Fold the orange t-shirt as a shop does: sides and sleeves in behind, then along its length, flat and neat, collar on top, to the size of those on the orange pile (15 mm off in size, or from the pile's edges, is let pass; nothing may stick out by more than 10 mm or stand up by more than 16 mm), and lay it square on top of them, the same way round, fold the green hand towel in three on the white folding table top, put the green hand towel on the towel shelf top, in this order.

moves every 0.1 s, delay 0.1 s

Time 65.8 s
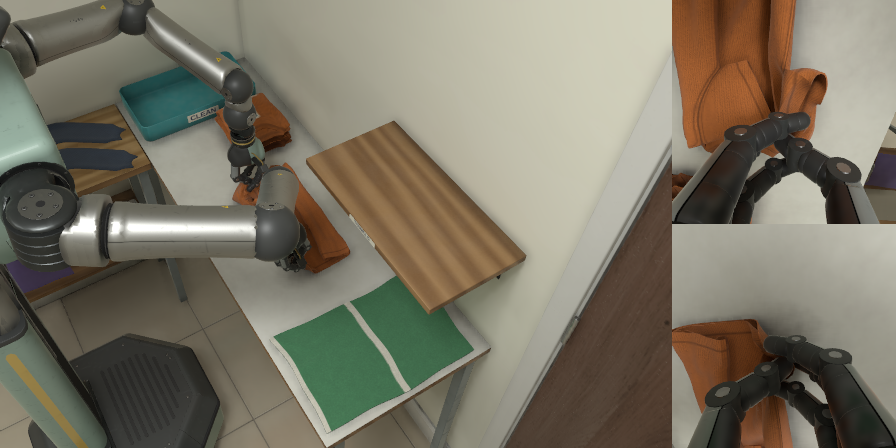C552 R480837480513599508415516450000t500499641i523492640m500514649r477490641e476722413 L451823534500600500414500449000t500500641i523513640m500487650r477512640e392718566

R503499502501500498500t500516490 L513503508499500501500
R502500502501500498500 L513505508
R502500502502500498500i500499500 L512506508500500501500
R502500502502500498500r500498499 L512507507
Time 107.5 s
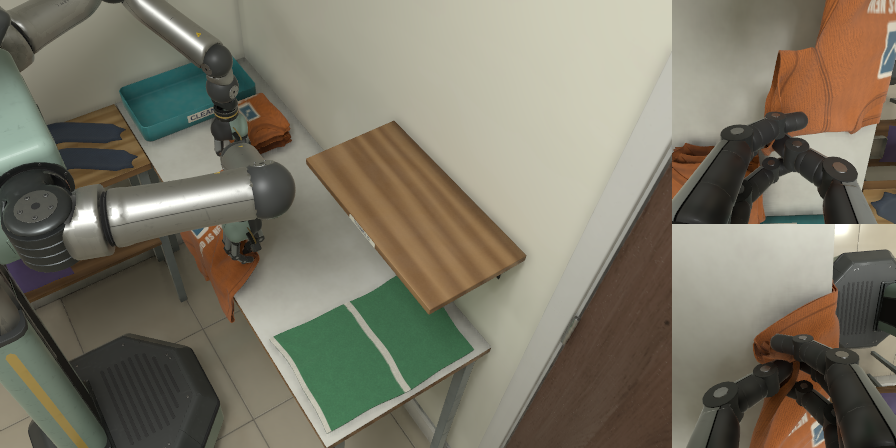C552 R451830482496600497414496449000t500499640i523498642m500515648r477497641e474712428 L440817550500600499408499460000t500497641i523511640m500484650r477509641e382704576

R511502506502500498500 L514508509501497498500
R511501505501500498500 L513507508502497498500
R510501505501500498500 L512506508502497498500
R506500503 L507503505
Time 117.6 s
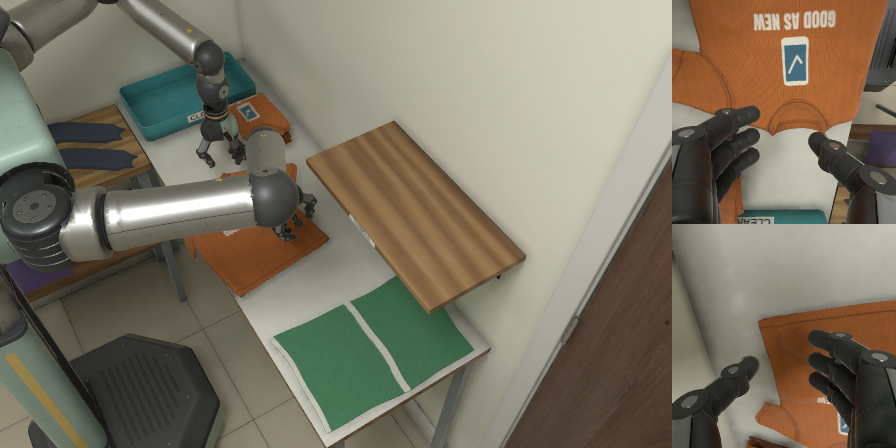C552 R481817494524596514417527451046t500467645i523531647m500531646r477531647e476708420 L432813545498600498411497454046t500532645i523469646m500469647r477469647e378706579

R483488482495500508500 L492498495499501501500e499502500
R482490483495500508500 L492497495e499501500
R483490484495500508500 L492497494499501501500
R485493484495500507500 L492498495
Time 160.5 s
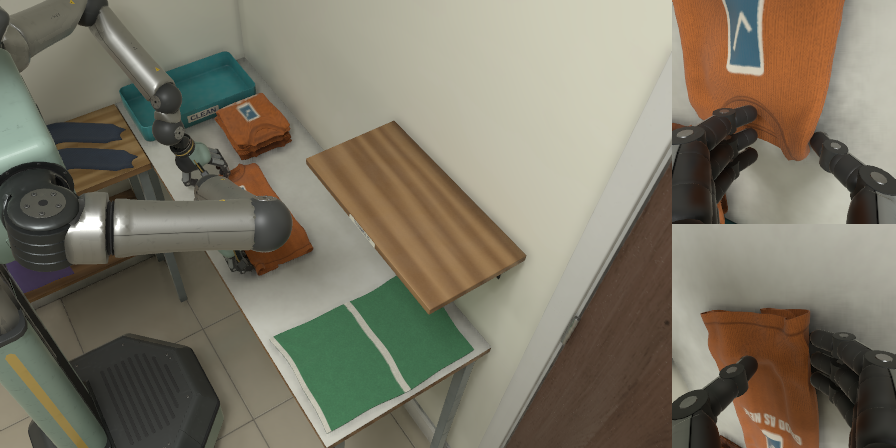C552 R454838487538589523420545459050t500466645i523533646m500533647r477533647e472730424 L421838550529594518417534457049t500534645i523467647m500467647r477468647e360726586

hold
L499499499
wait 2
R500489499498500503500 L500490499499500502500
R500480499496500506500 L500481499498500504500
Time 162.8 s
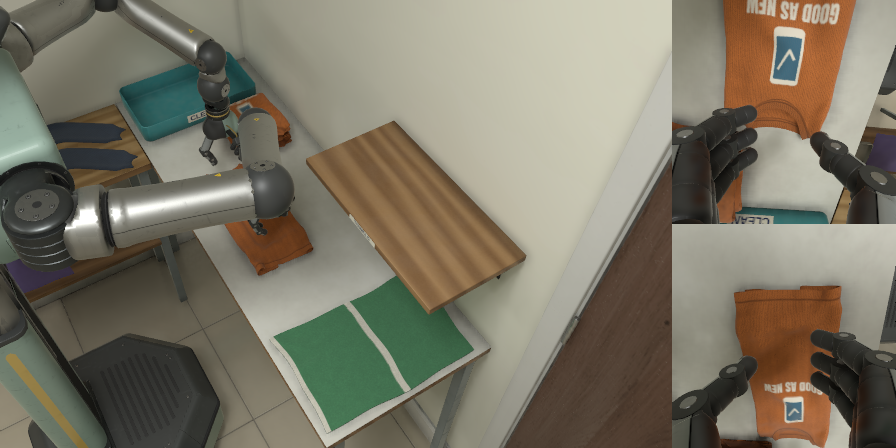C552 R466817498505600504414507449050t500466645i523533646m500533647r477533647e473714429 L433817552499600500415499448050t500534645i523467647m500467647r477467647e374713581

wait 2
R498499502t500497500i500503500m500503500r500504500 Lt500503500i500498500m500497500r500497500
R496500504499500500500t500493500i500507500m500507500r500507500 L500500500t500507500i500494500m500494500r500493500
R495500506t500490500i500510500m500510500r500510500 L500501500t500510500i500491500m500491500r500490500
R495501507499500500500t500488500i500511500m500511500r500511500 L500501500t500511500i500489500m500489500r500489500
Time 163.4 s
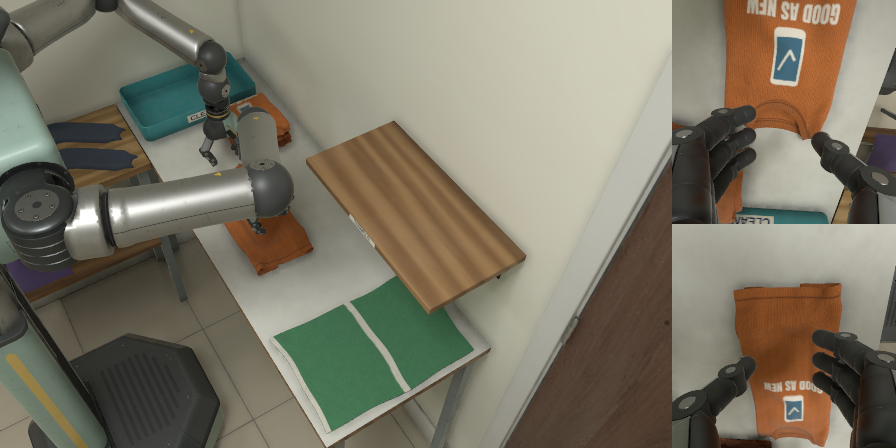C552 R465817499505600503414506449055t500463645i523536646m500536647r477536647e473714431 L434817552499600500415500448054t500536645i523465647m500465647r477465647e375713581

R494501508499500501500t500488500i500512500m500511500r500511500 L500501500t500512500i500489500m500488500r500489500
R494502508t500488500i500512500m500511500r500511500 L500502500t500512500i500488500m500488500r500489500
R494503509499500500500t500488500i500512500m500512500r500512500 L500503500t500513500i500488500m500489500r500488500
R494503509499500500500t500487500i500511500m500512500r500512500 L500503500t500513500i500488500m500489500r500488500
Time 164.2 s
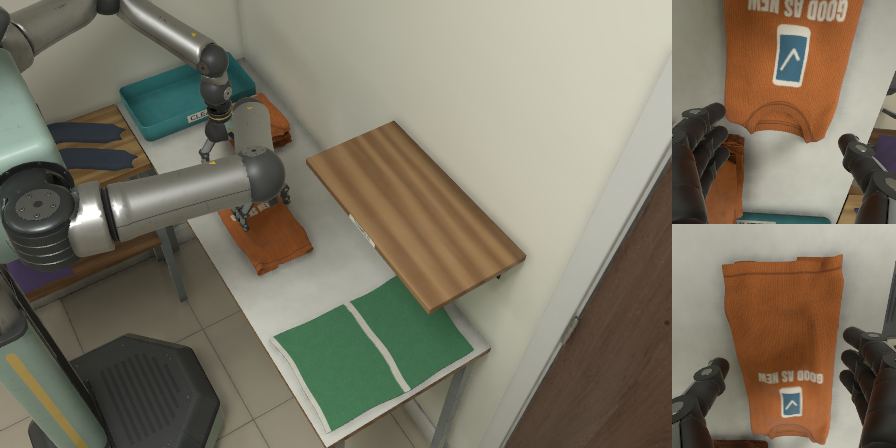C552 R461820507503600500414503449111t500436646i523564647m500564647r477564647e469717441 L434821552500600500414500448109t500564645i523437647m500437647r477437646e375715581

R494506508498500500500t500493500m500504500 L500505501t500504501i500494500m500493500r500494500
R495506508499500501500t500496500m500502500r500502500 L500506500t500504500
R495506506 L500507500
R495507505499500500500 L500507500
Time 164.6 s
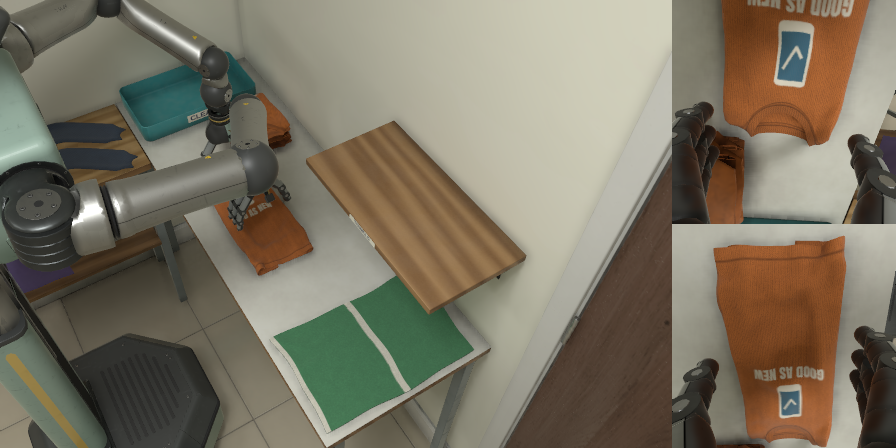C552 R458823511502600497414500449126t500427645i523572647m500572647r477572647e466719447 L434823553500600500414500449126t500572646i523428647m500427647r477428647e375717580

R496508505 L500507500
R496508506499500499500 L499507500
R496508505 L499508500
R496509504 L499509500
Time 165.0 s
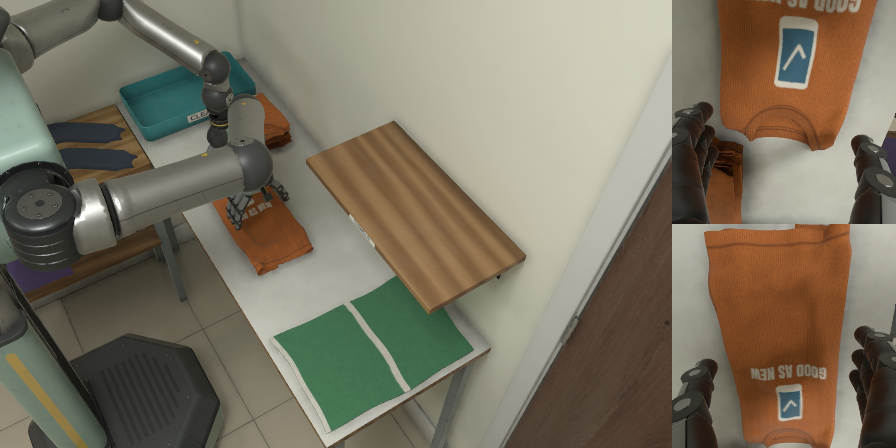C552 R457827514502600495414500449126t500426645i523572647m500572647r477572647e462721452 L435827554500600500414500449126t500575645i523428647m500427647r477428646e376719580

R497509503499500500500 L500509500
R497508503 L500508500
R497508503 L499508500500500501500
R497508502 L499508499
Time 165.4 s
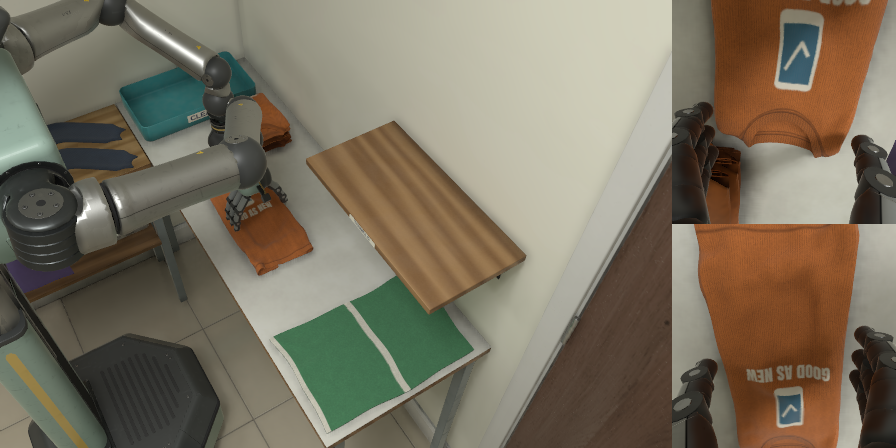C552 R455831516503600494414499449126t500426645i523572647m500572647r477572647e459724455 L435831554500600500414500449126t500575645i523428647m500427647r477428646e376721579

R498507501 L500506499
R499506500499500499500 L500505499
R499503500 L500503499
R499500500500500500500
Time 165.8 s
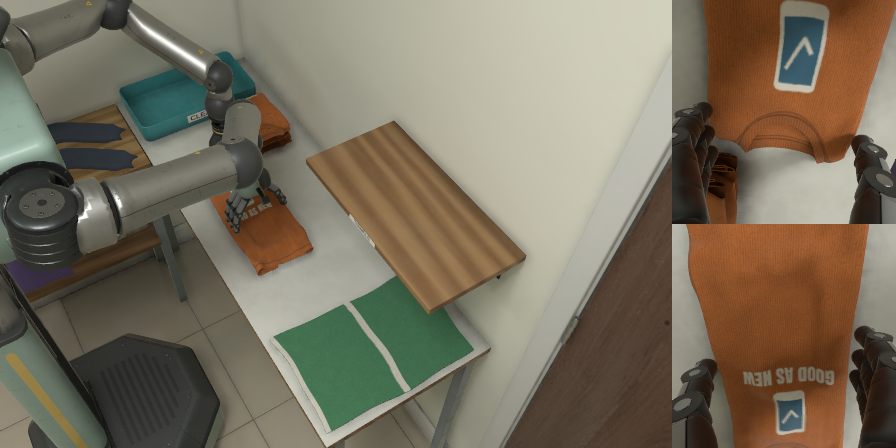C552 R455835517503600493414499449126t500426645i523572647m500572647r477572647e457726458 L435835554499600500414499449126t500575645i523428647m500427647r477428646e377723578

hold
hold
hold
hold
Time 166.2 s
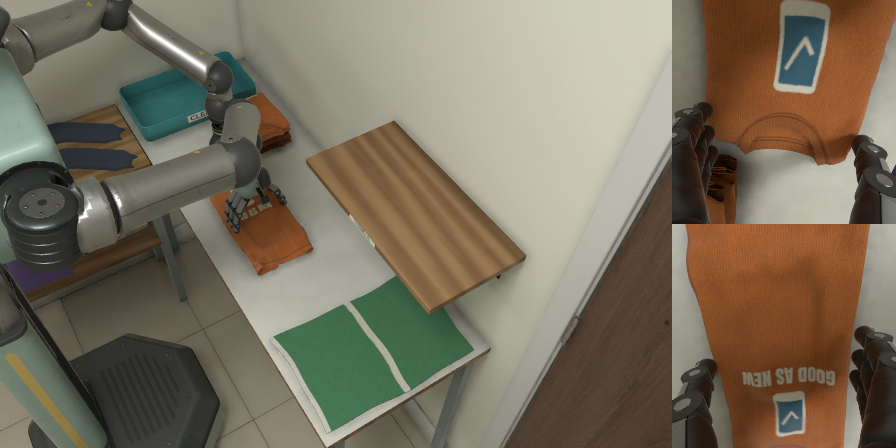C552 R455835518503600493414499449126t500426645i523572647m500572647r477572647e457726458 L435835554499600500414499449126t500575645i523428647m500427647r477428646e377723578

hold
L499498498
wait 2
L500499499
hold
R500500498 L500501499
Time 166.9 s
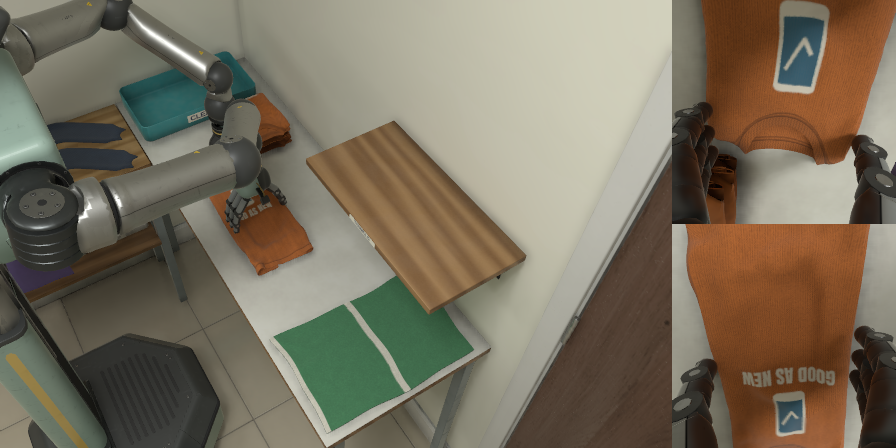C552 R455835518503600493414499449126t500426645i523572647m500572647r477572647e457726458 L435835554499600500414499449126t500575645i523428647m500427647r477428646e377723578

R500503498 L499503499
R500506498 L499505499
R500507498 L500507499e505504496
R500508498 L500508499e505503496
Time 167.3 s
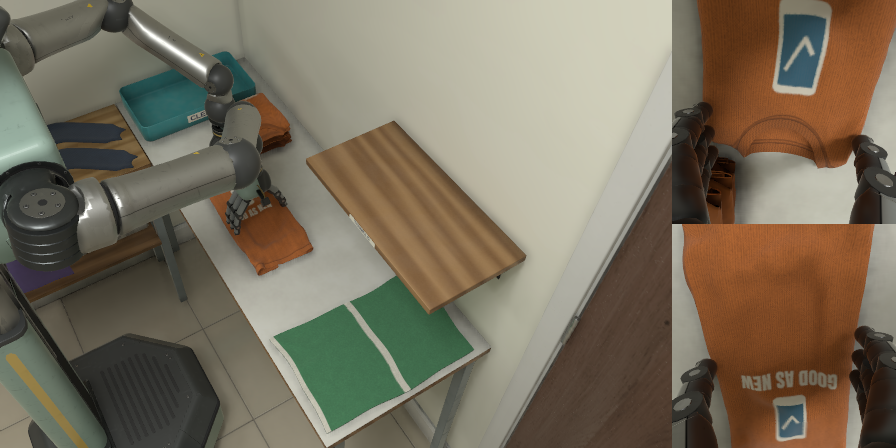C552 R455836517503600493414499449126t500426645i523572647m500572647r477572647e456727458 L435836554499600500414499449126t500575645i523428647m500427647r477428646e377724578

R500508498 L499509499
R500507499 L499508498
R500506499 L499506499
R500504498 L500504499
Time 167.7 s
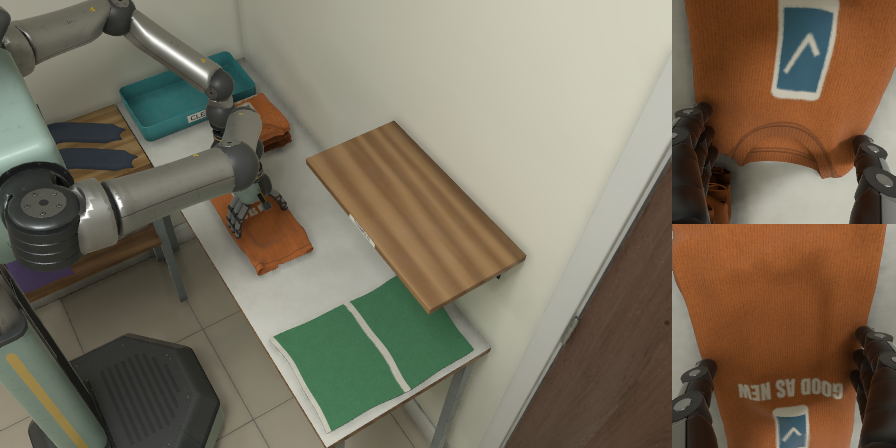C552 R455840517503600493414499449126t500426645i523572647m500572647r477572647e455730459 L435840554499600500414499449126t500575645i523428647m500427647r477428646e378726577

hold
hold
hold
R501499496
R503499493 L499500499i500499500m500501500
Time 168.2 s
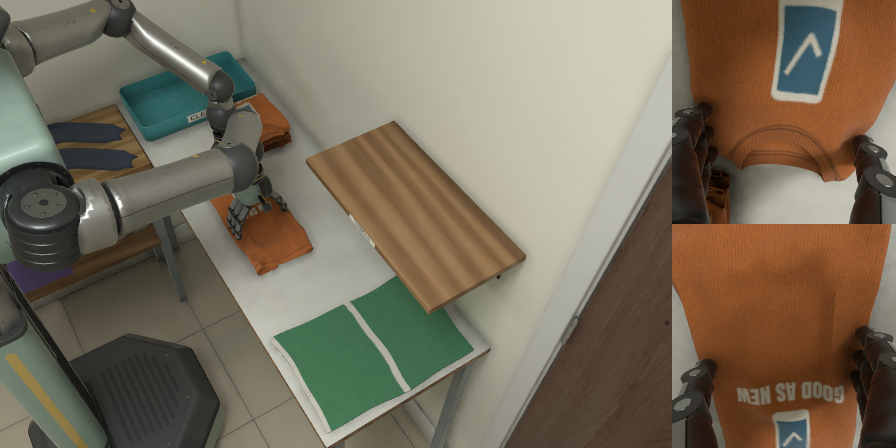C552 R455841517503600493414499449126t500426645i523572647m500572647r477572647e455730459 L435842554499600500414499449126t500575645i523427647m500427647r477428646e378727576

R504500491
R505500490
R505499489e506496493 L500500499
R507499488 Lt500499500
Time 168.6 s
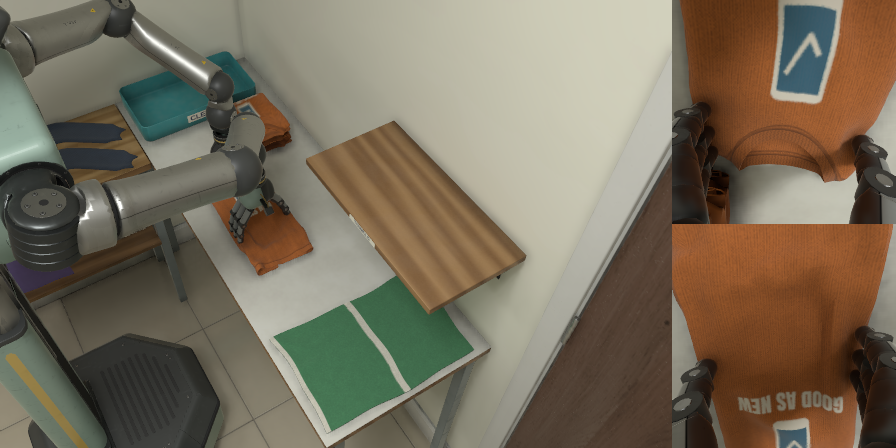C552 R457842514503600493414499449126t500426645i523572647m500572647r477572647e457730456 L435842554499600500414499449126t500575645i523426647m500427646r477428646e378727576

R507499487
R507499487 Li500501500
R507499486
R507499486
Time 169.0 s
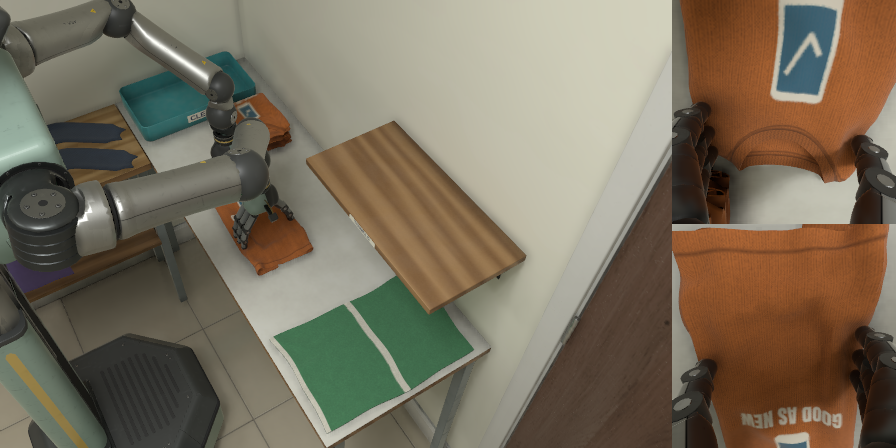C552 R459842510503600493414499449126t500426645i523572647m500572647r477572647e461729452 L435842554499600500414499449126t500575645i523426647m500427646r477428646e378727576

R508499486
R508499485
R507499485
R507500485 Lm500500501
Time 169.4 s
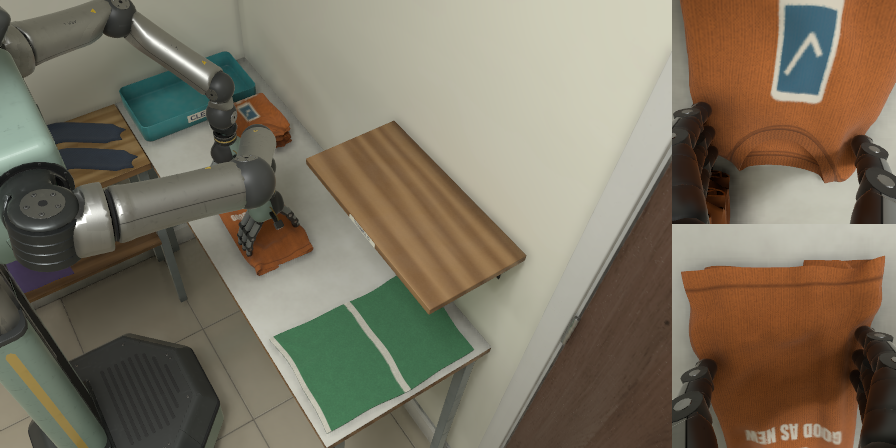C552 R463841503503600493414499448126t500426645i523572647m500572647r477572647e464728446 L435842554499600500414499449126t500575645i523427646m500427646r477428646e378727576

R507500486
R507499486 Li500501501
R507499486
R507499486
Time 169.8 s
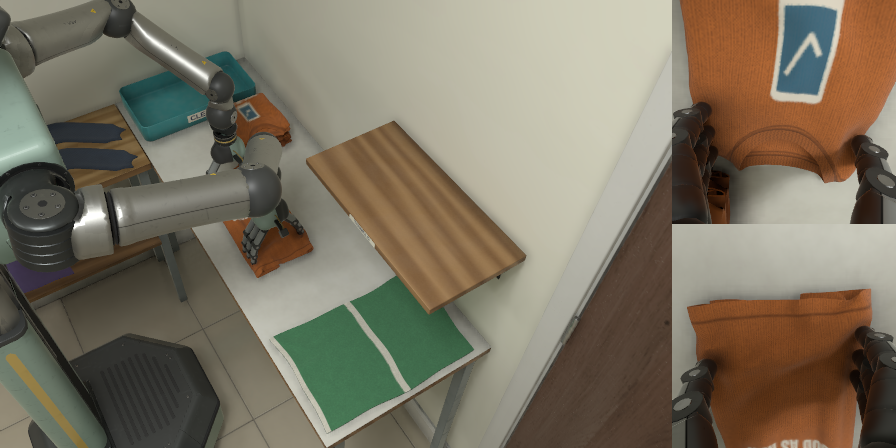C552 R467842497503600493414499449126t500426645i523572647m500572647r477572647e467727441 L435842554499600500414499449126t500574645i523426646m500427647r477428646e378727576

R506499487499500499500
R505499489
R504499489
R504499489 Lm500500499
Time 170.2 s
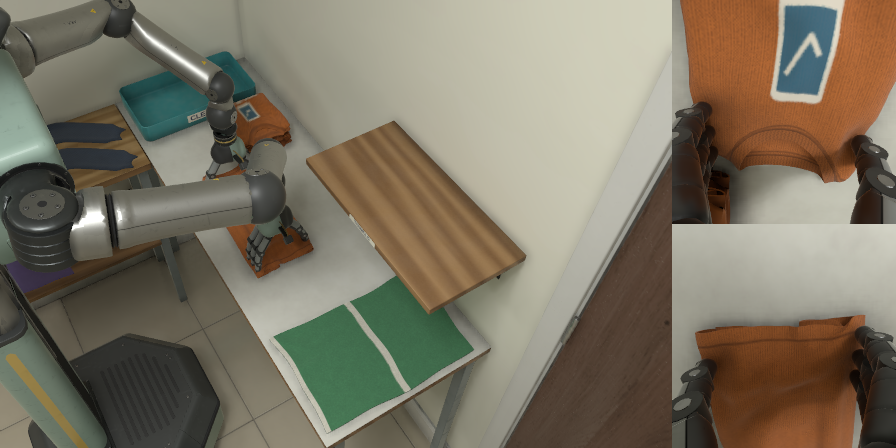C552 R469842492504600492414499449126t500426645i523572647m500572647r477572647e469727437 L435842554499600500414499449126t500574645i523427647m500427647r477428646e378727576

R504499491
R504499492 Li500501500
Lt500500501
Li500501500
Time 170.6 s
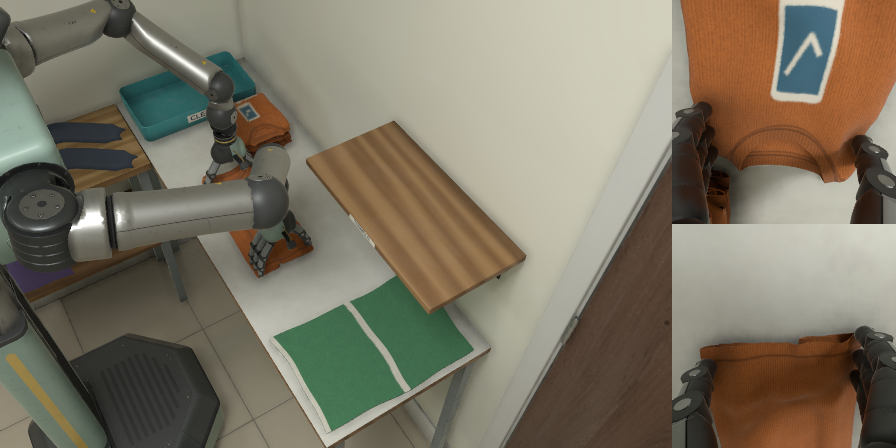C552 R472841488504600492414499449126t500426645i523572647m500572647r477572647e471726433 L435842554499600500414499449126t500574645i523427647m500427646r477428646e378727576

hold
Li500501500
hold
R499498499 L499498499t500500499
R498489499 L499489498500501500500
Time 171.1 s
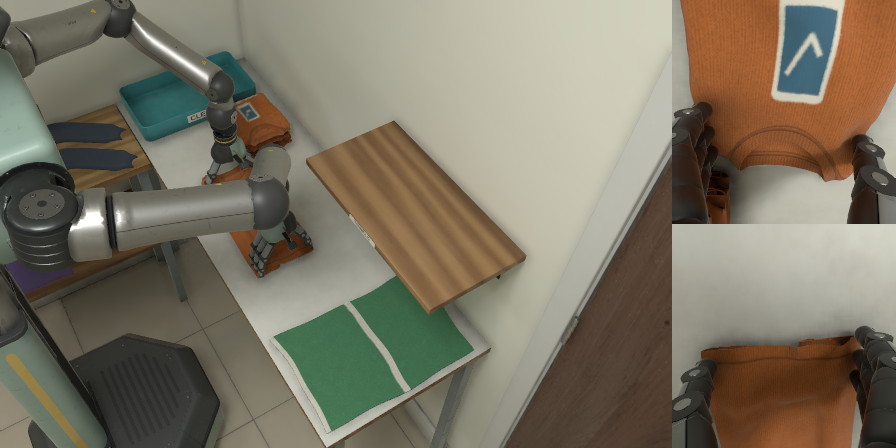C552 R472841488504600492414499449126t500426645i523572647m500572647r477572647e471726433 L435842554499600500414499449126t500575646i523427647m500427646r477428646e378727576

R498477500 L499477498500503499500
R497472500501501500500 L499471498500504499500i500499500
R496473500e504483496 L499471499500503500500e500482503
R497483499501501500500e502488499 L499482498500502500500
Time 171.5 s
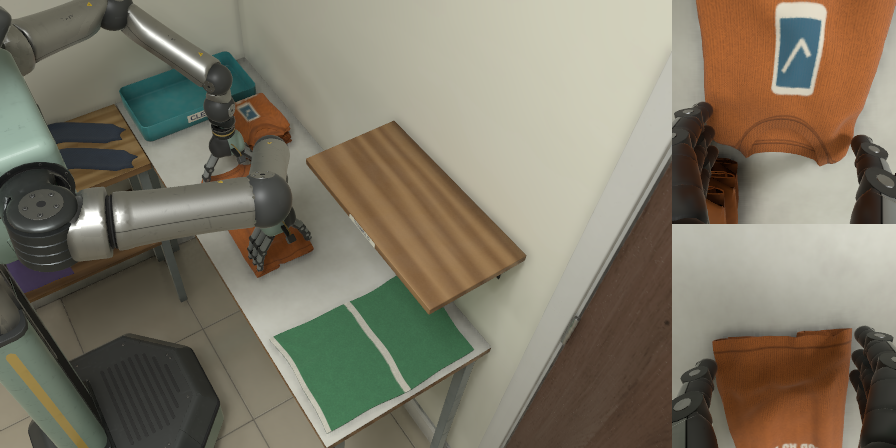C552 R471834488504600493414500449126t500426645i523572647m500572647r477572647e472721431 L435834554500600500412500452126t500575645i523427647m500427646r477428646e376723579

L500493499
R500499499
hold
hold
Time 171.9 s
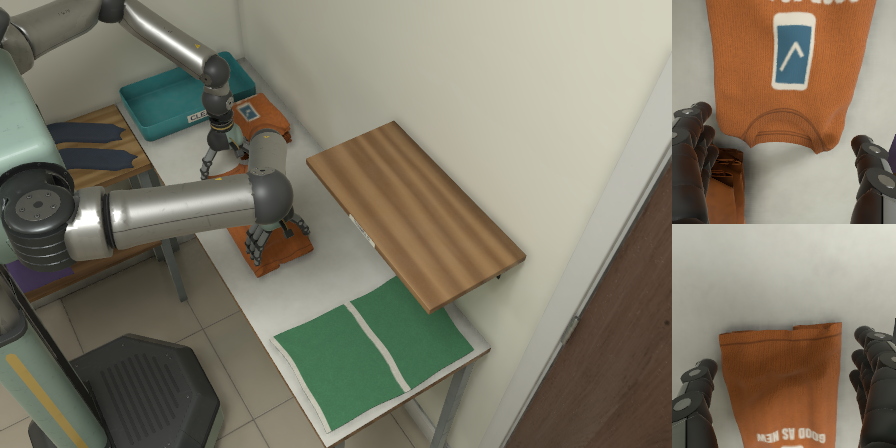C552 R470829488504600494414500450126t500426645i523572647m500572647r477572647e473718430 L435830554500600500412500453126t500575645i523426646m500427646r477428646e376719579

hold
R497492499500502500500t500503500i500497500m500497500r500497500 L499491498501507500500t500496500i500503500m500504500r500503500
R495486499501504500500t500506500i500494500m500493500r500493500 L500484498501515500500t500493500i500507500m500508500r500507500
R493484499501505500500t500509500i500491500m500491500r500491500 L501482498500521500500t500490500i500509500m500510500r500510500
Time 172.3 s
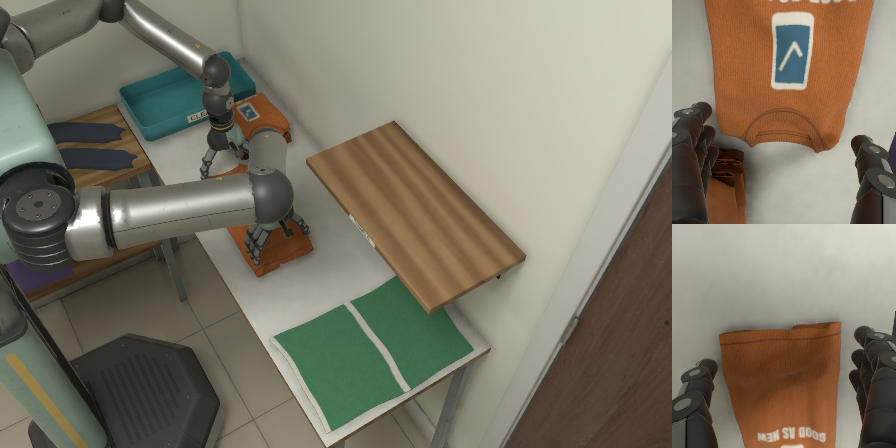C552 R470828488504600494413500451126t500427645i523571647m500571647r477571647e473718430 L435828554500600500410500457126t500574645i523427647m500428646r477428647e376718579

R492486498501506500500t500510500i500490500m500490500r500490500 L500483497500526500500t500490500i500510500m500510500r500510500
R491487497501507500500t500509500i500490500m500490500r500490500 L500484497500529500500t500491500i500510500m500510500r500510500
R490488496501508500500t500507500i500490500m500489500r500490500 L500486497500530500500t500493500i500511500m500510500r500510500
R489490496502508501500t500506500i500489500m500489500r500489500 L501489497500532500500t500494500i500511500m500511500r500511500e506486497
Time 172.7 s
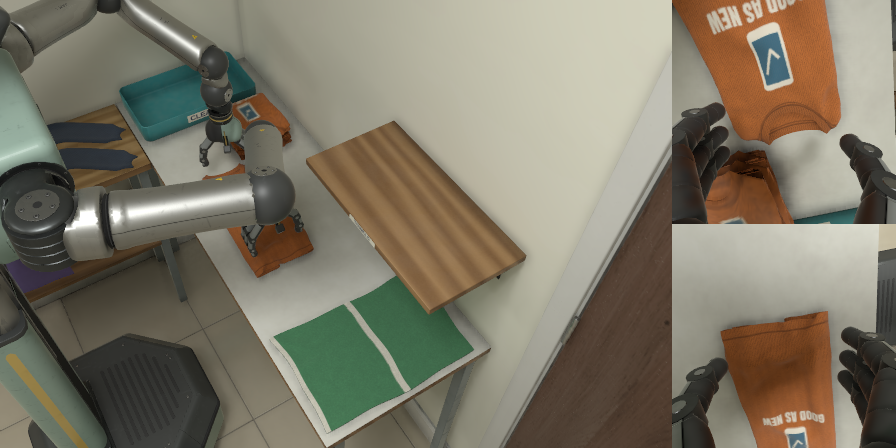C552 R468823488503600495409501458106t500436646i523560647m500560647r477560647e474715427 L435822553501600500401501487106t500563645i523438647m500440647r477440647e376713580

R488492496502508501500t500506500i500489500m500489500r500489500 L501491496501532500500t500494500i500511500m500511500r500511500e508485496
R488494496501508500500t500507499i500489500m500489500r500489500 L501493496501533500500t500493500i500511500m500511500r500511500
R488497496501508500500t500508499i500489500m500489500r500489500 L501495496500534500500t500492500i500511500m500511500r500511500
R488498497501509501500t500509499i500489500m500489500r500488500 L501497496500534500500t500491500i500511500m500512500r500512500
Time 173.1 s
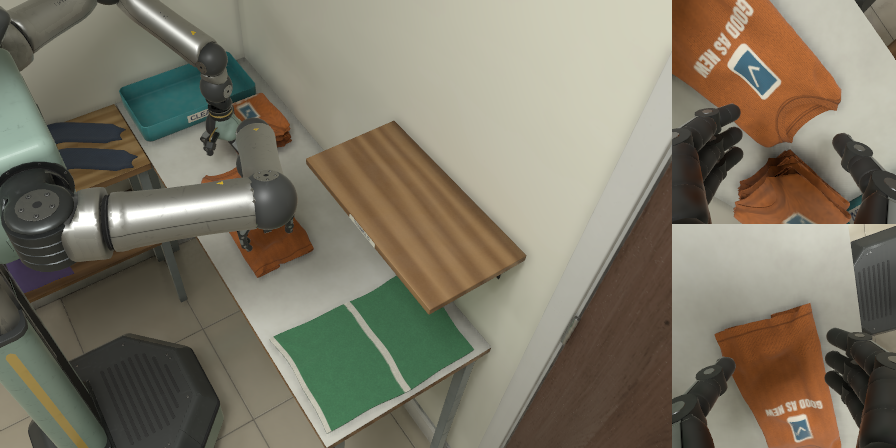C552 R462819487502600497404501471083t500445646i523546647m500545647r477546647e475714424 L436817552501600500409500541083t500555645i523453647m500454646r477454647e378707579

R488497498501509501500t500510500i500495500m500495500r500495500 L501497496500535500500t500490500i500505500m500505500r500505500
R488498497501509500500t500510500i500495500m500495500r500495500e500499501 L501497495501536500500t500490499i500505500m500505500r500505500e509490493
R488499496500509500500t500510500e500495502 L501497494501536500500t500490499i500504500e510489492
R488498497501509500500t500505500i500499500m500499500r500499500e500494504 L502497494500536500500t500491500e509490493
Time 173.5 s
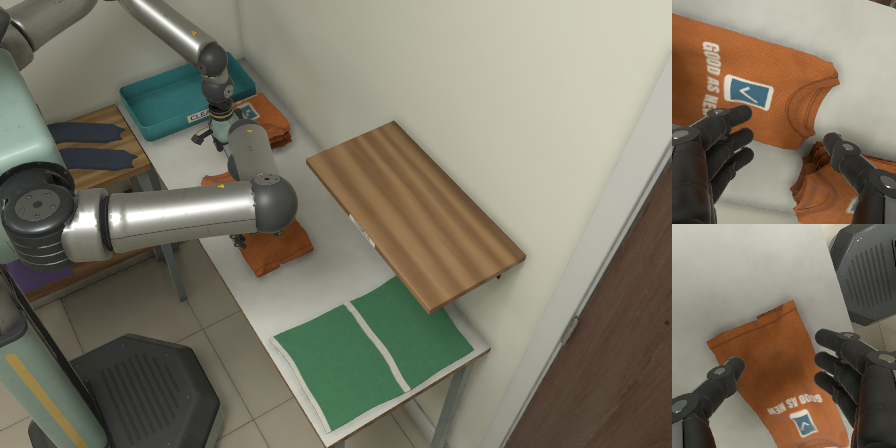C552 R458818486501600498402501482066t500453645i523537647m500537647r477537647e475715423 L436817550500600500437500577066t500547645i523462647m500463647r477463647e380703577

R488498498501509500500i500497500m500497500r500497500e500496501 L501498494500536500500t500498500i500503500m500503500r500503500
R487499497501509501500t500501500i500499500m500499500r500499500 L501498495501536500500t500499500i500501500m500501500r500501500e505499496
R486498497501509501500t500504500 L502498493500537500500t500497500e504502497
R486498497500509500500i500498499m500499499r500499499 L502498493500537500500i500502500m500501500r500501500
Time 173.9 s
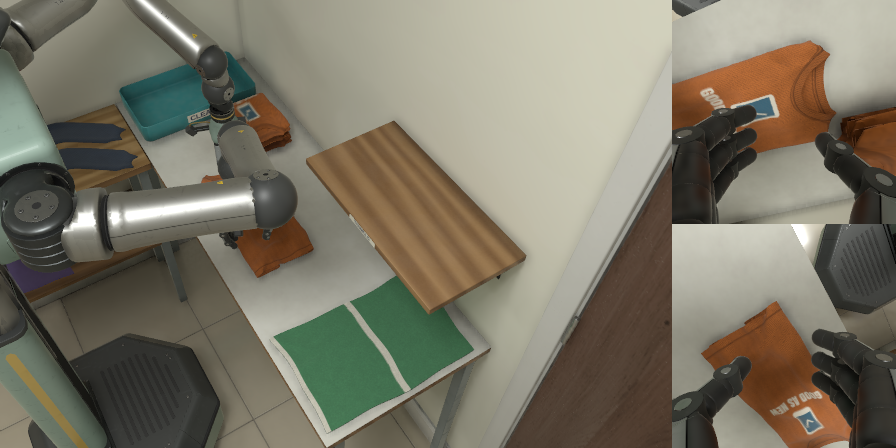C552 R452818485501600499400501498056t500460645i523534647m500534647r477534647e475713423 L437816548500600500494500600055t500539645i523466647m500467647r477467647e383700575

R486499497500510500500t500508499i500496499m500497499r500496499 L502498493501537500500t500493499i500504499m500503499r500503499e507500495
R485500497501511500500t500502500i500501500m500501500r500501500 L502499492500537500500t500498500i500499500m500499500r500499500e505503497
R484500497501512500500t500501500i500502500 L502500492500537500500i500498500
R483500497500513500500e499499506 L501500491500537500500
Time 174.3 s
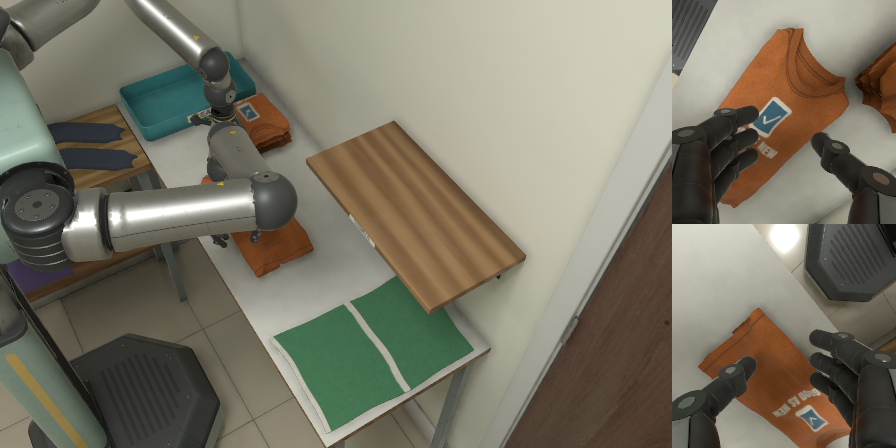C552 R447817484501600499401501511050t500465645i523532646m500532646r477532646e475715424 L438815545500600500542500591049t500535645i523468646m500468646r477468646e385699573

R481499496500514501500r500501500e498493510 L502499490500536499500e506503495
R481499495500514500500 L502499490501535499500e505503496
R480500496500514500500 L502499489501536500500
R481500497500514500500e497500510 L503499487500535500500
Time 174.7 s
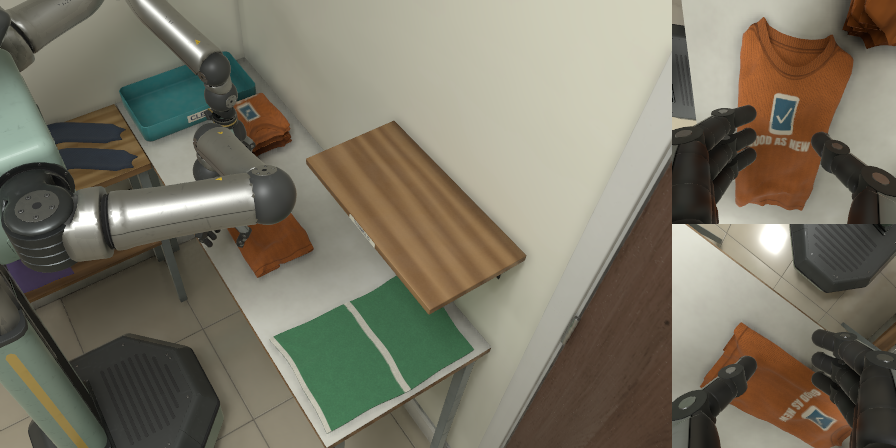C552 R439817482501600500406501534052t500465645i523534646m500534647r477534647e474714427 L439816541500600500587500550052t500535645i523466647m500466647r477466647e387699571

R482500497500514500500e497493512 L503500487500534500500e507503494
R483500499501514500500e497497510 L503500486500533500500e508505493
R484500501500513500500e497501510 L502500486500533500500
R487499503500512500500 L504499485501532499500
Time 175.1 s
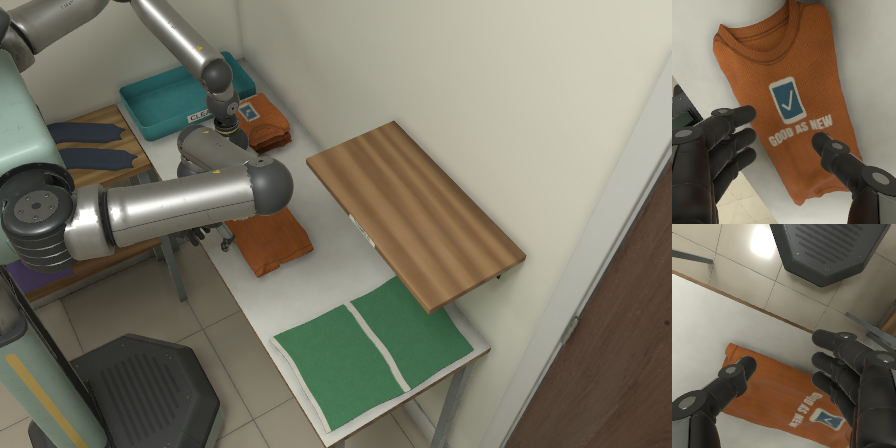C552 R431818482501600500415500553052t500465645i523534646m500534647r477534647e473713431 L441816536500600500600500500052t500535645i523466647m500466647r477466647e391699568

R488500505500512500500 L504500484500530499500e509502491
R488500508501513500500 L505500482500530500500e509508492
R489500510501514499500e494499515 L506501480499529501500e513505486
R489501512501514499500e492495519 L508502477499527501500
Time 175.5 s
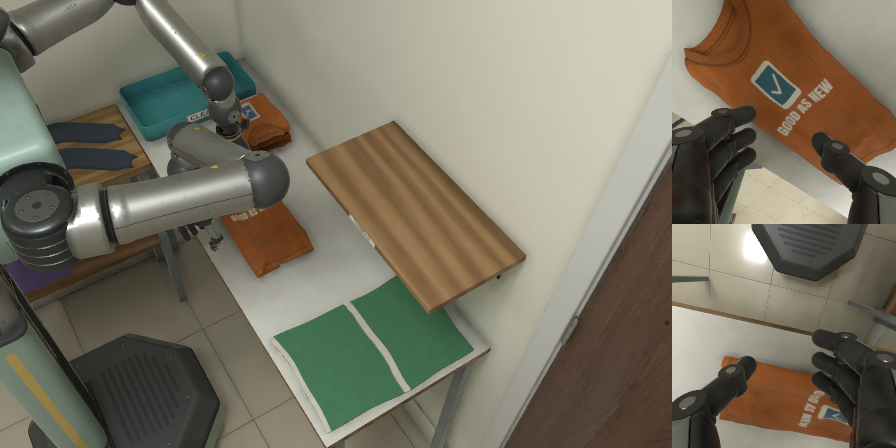C552 R426818484501600500427500568052t500465645i523534646m500534647r477534647e471715436 L443816529500600500589500454052t500535645i523466647m500466647r477466647e394698564

R489501514502513499500e491497519 L508502475499526501500
R489501514502512499500e491502517 L506502475499524501500
R492502513501510499500 L503503476499520500500
R496502514500507499500 L499503476499514500500
